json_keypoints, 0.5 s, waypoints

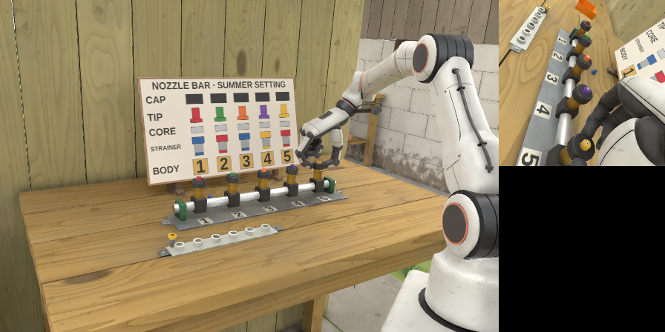R 528 -385 87, 2 2 -100, 70 71 3, 15, tips 23 40 154, 25 91 155, 9 61 102, -14 57 91, -30 56 81. Base. Camera 77 825 467, 48 -83 -29, -86 -51 5
{"arm": {"points": [526.3, -387.2, 207.4, 516.1, -397.2, 86.9, 540.7, -372.3, 87.9], "thumb": [23.4, 39.7, 153.7], "index": [24.8, 90.6, 155.4], "middle": [9.2, 61.5, 101.7], "ring": [-14.0, 56.9, 90.5], "little": [-30.1, 56.2, 81.4]}, "base": [0.0, 0.0, 0.000]}

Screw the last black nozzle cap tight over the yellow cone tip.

{"arm": {"points": [521.1, -383.9, 208.9, 514.5, -384.3, 88.7, 534.4, -385.6, 89.3], "thumb": [25.4, 47.7, 151.7], "index": [25.8, 83.6, 153.4], "middle": [9.2, 61.6, 93.4], "ring": [-13.9, 57.9, 83.0], "little": [-29.9, 58.1, 75.1]}, "base": [0.0, -0.1, 0.000]}
